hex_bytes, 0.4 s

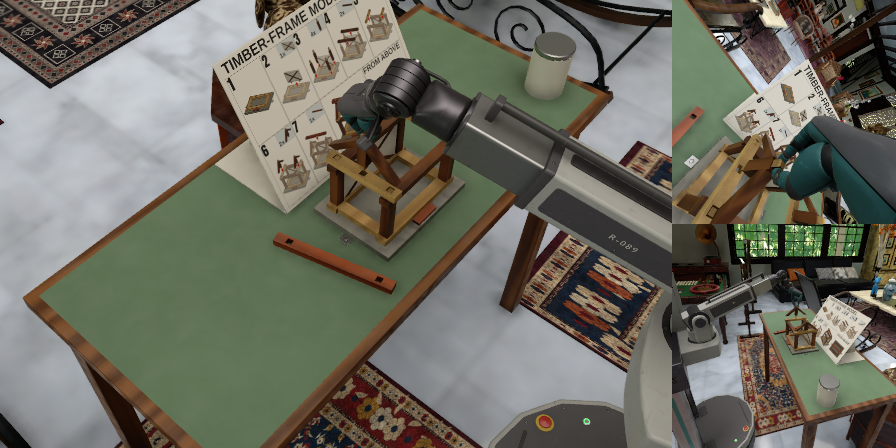R 57 924 955, 24 95 21, -72 3 69, 0, tips 15 39 122, 16 61 122, 7 32 70, -8 28 64, -17 31 56. Base. Camera 1188, 0 78 63, 100 0 0

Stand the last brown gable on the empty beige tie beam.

8167F882E7DD7FD7DFFFB800800800800800800800800800800800800800800800800800800
